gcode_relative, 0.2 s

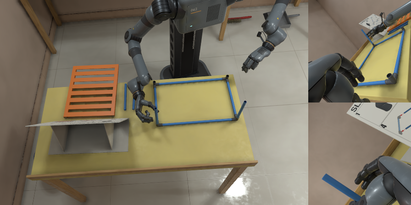R 538 -434 899, 78 62 2, 62 -78 -2, 35, tips 17 21 124, 26 72 125, 6 72 125, -13 40 67. L 425 146 881, 18 -38 -91, -38 82 -42, 35, tips 17 -21 123, 26 -72 124, 6 -72 125, -13 -40 67. Base. Camera 1135 -541 2051, -50 10 -86, 30 95 -6

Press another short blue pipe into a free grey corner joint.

T1 G91 G1 X-12.2 Y-9.7 Z4.9 A0.0 B0.0 C0.0 S31.2
T1 M100 (thumb) 0.4 3.6 0.2
T1 M100 (index) 0.3 -3.1 0.0
T1 M100 (middle) 0.0 -3.1 0.0
T2 G91 G1 X0.0 Y0.0 Z0.0 A0.0 B0.0 C0.0 S34.6
